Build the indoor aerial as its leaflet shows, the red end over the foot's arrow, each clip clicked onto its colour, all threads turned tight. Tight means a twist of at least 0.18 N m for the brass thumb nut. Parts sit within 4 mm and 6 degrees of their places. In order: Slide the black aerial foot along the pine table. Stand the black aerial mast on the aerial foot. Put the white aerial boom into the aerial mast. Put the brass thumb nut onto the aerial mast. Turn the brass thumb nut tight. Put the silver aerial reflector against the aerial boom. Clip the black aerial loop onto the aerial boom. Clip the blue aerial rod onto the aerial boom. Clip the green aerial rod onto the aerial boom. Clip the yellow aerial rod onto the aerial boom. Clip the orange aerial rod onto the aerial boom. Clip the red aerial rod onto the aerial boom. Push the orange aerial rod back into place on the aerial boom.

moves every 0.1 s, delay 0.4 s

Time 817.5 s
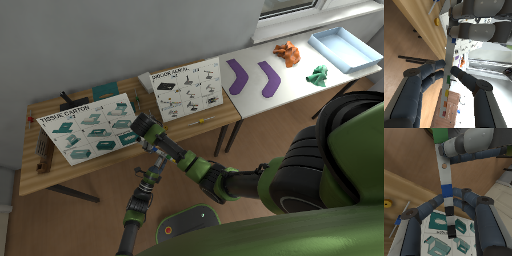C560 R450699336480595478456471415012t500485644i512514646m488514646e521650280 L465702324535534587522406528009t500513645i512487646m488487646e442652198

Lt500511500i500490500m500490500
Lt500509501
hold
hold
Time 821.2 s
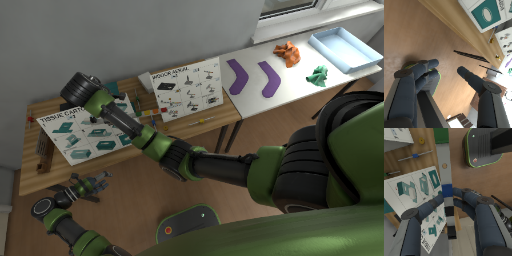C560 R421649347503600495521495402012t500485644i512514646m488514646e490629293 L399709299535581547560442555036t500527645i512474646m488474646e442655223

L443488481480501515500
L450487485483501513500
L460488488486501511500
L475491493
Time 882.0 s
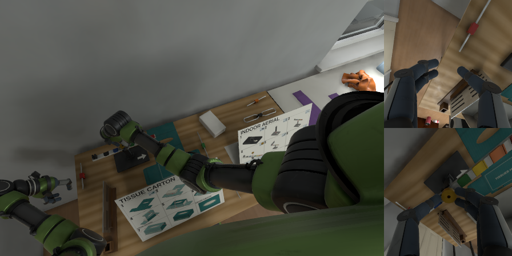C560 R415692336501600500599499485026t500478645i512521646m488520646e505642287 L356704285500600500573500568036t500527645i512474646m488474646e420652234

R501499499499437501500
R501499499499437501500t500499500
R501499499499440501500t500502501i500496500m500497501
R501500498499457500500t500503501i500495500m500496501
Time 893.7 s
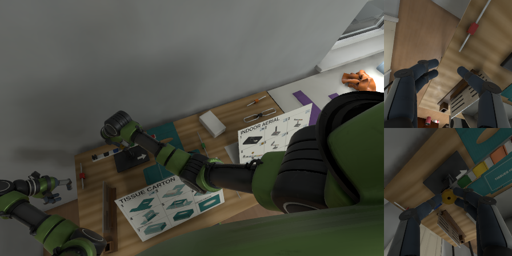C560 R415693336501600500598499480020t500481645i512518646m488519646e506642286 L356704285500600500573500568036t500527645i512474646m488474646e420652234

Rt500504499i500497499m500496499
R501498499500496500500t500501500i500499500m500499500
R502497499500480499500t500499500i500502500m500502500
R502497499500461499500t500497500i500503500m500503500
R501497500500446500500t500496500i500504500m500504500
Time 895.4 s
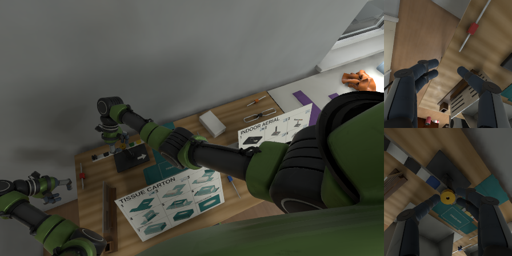C560 R415693336500600501530499595029t500477645i512522647m488523647e490625302 L356704285500600500573500568036t500527645i512474646m488474646e420652233

R501499499500559500500t500506498i500495499m500496499
R501499499500560501500t500506498m500495499
R501499499500560501500t500507497i500495498m500495498
R501499499500560501500i500495498
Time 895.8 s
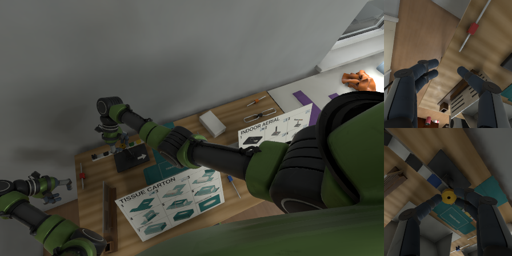C560 R415693336500600500535500594022t500481645i512519646m488520646e490624302 L356704285500600500573500568036t500527645i512474646m488474646e420652233

R501499499500561501500t500508497i500493498m500493498
R501499499500561501500t500508498
R501498499500557501500
R500498499500541501500
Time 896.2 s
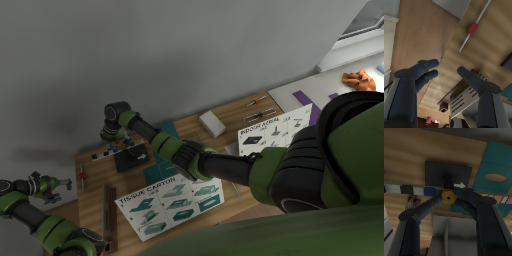C560 R415693336501600500586499551020t500481644i512518646m488519646e499635295 L356704285500600500573500568036t500527645i512474646m488474646e420652233

hold
hold
hold
hold
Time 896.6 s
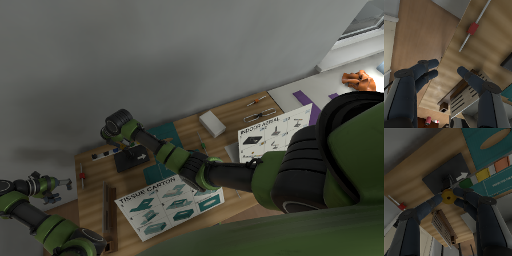C560 R415693336501600500599499487020t500481645i512518646m488518646e505641288 L356704285500600500573500568036t500527645i512474646m488474646e420652234

hold
Rt500504499i500497499m500497499
R502498499500496500500t500501500i500499500m500499500
R502497499500480500500t500499500i500502500m500502500
R502497500500462500500t500497500i500503500m500503500
R501497500500448500500t500496500i500504500m500504500
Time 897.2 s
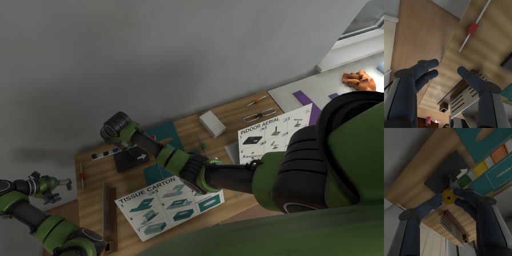C560 R415693336500600500597500475020t500481645i512518646m488518646e505642286 L356704285500600500573500568036t500527645i512474646m488474646e420652233

R501497500500442501500
R500497499500440501500
R501498499500440501500
R501498499499440501500i500501500
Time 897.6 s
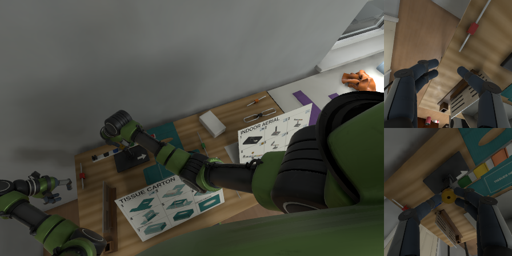C560 R415693336501600500599499486023t500479645i512520646m488520646e505642288 L356704285500600500573500568036t500527645i512474646m488474646e420652234

R501499499499440501500t500499500
R501499499499440501500i500501500m500501500
R502500499499443500500t500504500i500496500m500496500
R502500498499459500500i500495500
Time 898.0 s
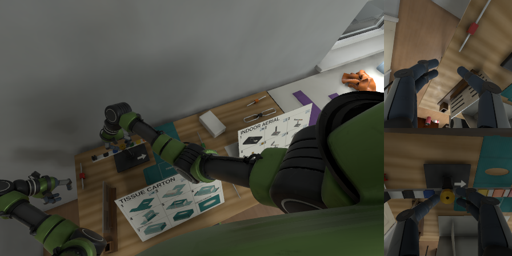C560 R415693336501600501583499556030t500476645i512523646m488523646e500636294 L356704285500600500573500568036t500527645i512474646m488474646e420652233

R502500499t500505500m500495500
R502500499500493500500t500505500i500495500m500495500
R502500499500502500500t500505498i500496499m500496499
R502500499501516500500t500517492i500487495m500488495
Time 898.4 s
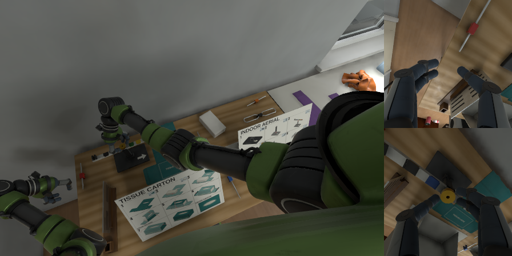C560 R415693336500600500530500595030t500476645i512523647m488523646e490625302 L356704285500600500573500568036t500527645i512474646m488474646e420652233

R501500499500530500500t500527486i500478491m500479491
R501499499500540500500t500529485i500476489m500477490
R501498499500543501500i500475489m500477490
R501498499500537501500
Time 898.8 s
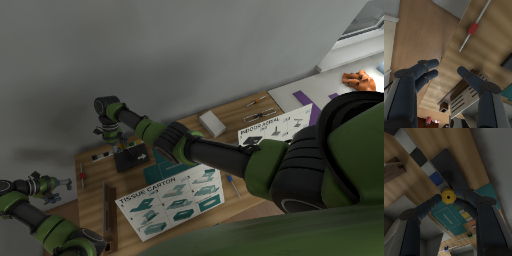C560 R415693336500600500512500599022t500480646i512519647m488519647e487620304 L356704285500600500573500568036t500527645i512474646m488474646e420652233

R501498499500528501500
hold
R501499500500508500500
hold
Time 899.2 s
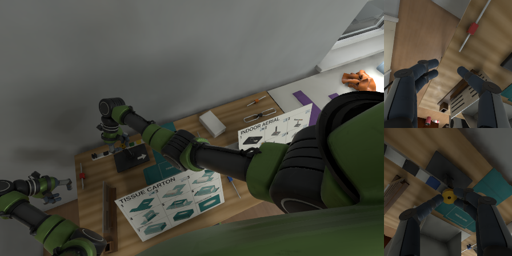C560 R415693336501600500542500591018t500483644i512518646m488518646e493628300 L356704285500600500573500568036t500527645i512474646m488474646e420652233

hold
hold
R502498499500514501500
R501498500500529501500
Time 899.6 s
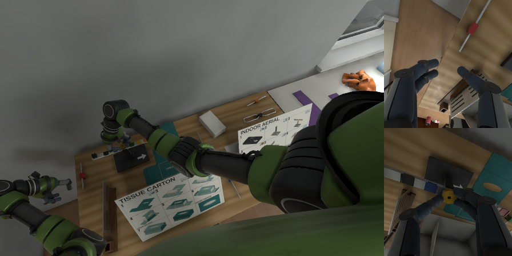C560 R415693336500600500567500574018t500483644i512518646m488517646e497632297 L356704285500600500573500568036t500527645i512474646m488474646e420652233

R502498499500541500500
R501498500500544500500
R501498499500537501500
R501499499500528501500
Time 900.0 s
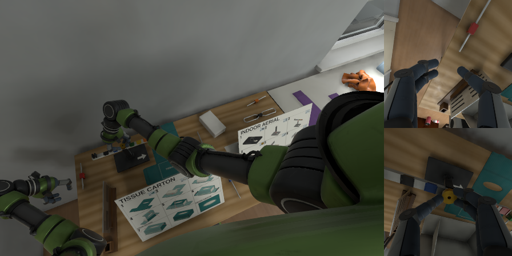C560 R415693336500600500569500573018t500483644i512518646m488517646e497633297 L356704285500600500573500568036t500527645i512474646m488474646e420652233

R502498499500516501500
hold
hold
hold
